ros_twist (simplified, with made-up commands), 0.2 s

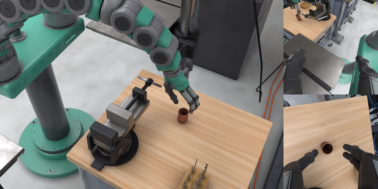R 829 -115 930, 36 4 -93, 88 -35 32, 63, tips 0 -41 146, 12 39 147, -12 39 147. L 353 175 1082, 23 -66 -71, -92 -39 7, 126, tips 0 75 145, 12 -74 147, -12 -74 147. Camera 989 -805 1731, -29 61 -74, 90 43 0

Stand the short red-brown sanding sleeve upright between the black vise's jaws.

right_twist: {linear: {x: -0.002, y: -0.001, z: -0.137}, angular: {x: -0.03, y: 0.40, z: 0.00}}
right_gripper: {position: 0.054}
right_thumb: {thumb_x: 0.000, thumb_y: 0.010, thumb_z: 0.000}
right_index: {index_x: 0.000, index_y: -0.012, index_z: 0.000}
right_middle: {middle_x: 0.000, middle_y: -0.012, middle_z: 0.000}
left_twist: {linear: {x: 0.000, y: -0.001, z: 0.000}, angular: {x: 0.00, y: 0.00, z: 0.00}}
left_gripper: {position: 0.126}
left_thumb: {thumb_x: 0.000, thumb_y: 0.000, thumb_z: 0.000}
left_index: {index_x: 0.000, index_y: 0.000, index_z: 0.000}
left_middle: {middle_x: 0.000, middle_y: 0.000, middle_z: 0.000}
